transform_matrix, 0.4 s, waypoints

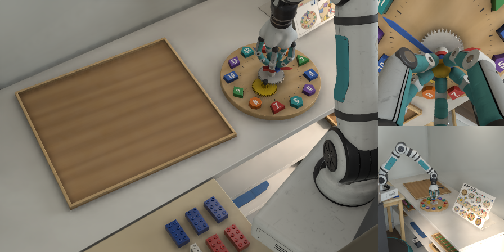R 453 -318 92, 0 0 -100, -89 46 0, 21, tips 0 -18 146, 18 -6 147, 11 15 147, -10 15 147, -17 -6 146. Base. Camera -101 772 1316, 38 -48 -79, -77 -64 2
matrix: -0.465 -0.885 0.000 0.453 -0.885 0.465 0.004 -0.318 -0.003 0.001 -1.000 0.092; gripper: 0.021; thumb: 0.000 -0.018 0.146; index: 0.018 -0.006 0.147; middle: 0.011 0.015 0.147; ring: -0.010 0.015 0.147; little: -0.017 -0.006 0.146
base: 0.000 0.000 0.000

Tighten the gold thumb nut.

matrix: -0.464 -0.886 0.002 0.453 -0.886 0.464 0.004 -0.318 -0.005 0.000 -1.000 0.093; gripper: 0.030; thumb: 0.000 -0.023 0.146; index: 0.023 -0.007 0.146; middle: 0.014 0.019 0.147; ring: -0.014 0.019 0.146; little: -0.022 -0.007 0.145
